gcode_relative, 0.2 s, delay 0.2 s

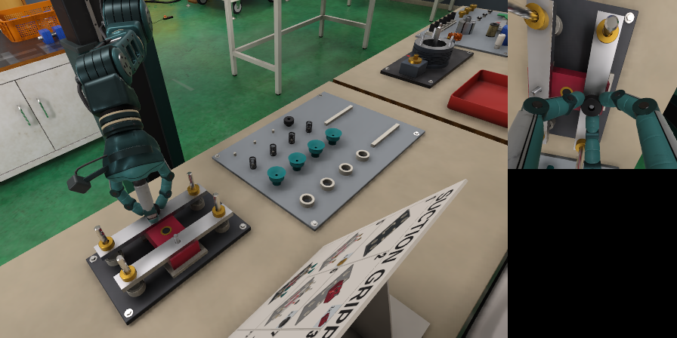R 446 -272 921, 6 -5 -100, -91 41 -8, 23, tips 0 -20 152, 16 9 151, -17 10 151. Base. Camera 869 -424 1350, -53 53 -66, 74 67 -6

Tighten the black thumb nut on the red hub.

G91 G1 X-1.0 Y0.0 Z-0.8 A0.1 B0.2 C0.2 S25.0
M100 (thumb) 0.0 -3.9 0.8
M100 (index) 2.6 1.4 0.3
M100 (middle) -2.9 2.2 0.8
